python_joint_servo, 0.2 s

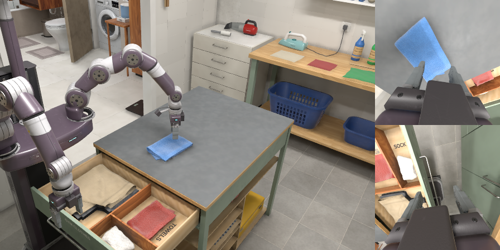R joints -2 33 11 105 0 31 2, 453 -176 981, 0 0 -100, 0 -100 0, 78. L joints 46 43 9 90 0 38 0, 377 512 971, 0 1 -100, 71 -70 0, 62. Torso joints 777. Base. Camera 1283 -611 1911, -50 69 -52, 79 61 4
right.servo_j([-0.033, 0.584, 0.200, 1.825, -0.006, 0.534, 0.038])
right.gripper.move(0.078)
left.servo_j([0.796, 0.746, 0.163, 1.567, -0.001, 0.658, 0.001])
left.gripper.move(0.062)
torso.move(0.777)
base.move(0.000, 0.000, 0.000)

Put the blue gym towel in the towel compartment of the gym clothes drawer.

left.servo_j([0.811, 0.758, 0.161, 1.550, -0.003, 0.667, 0.145])
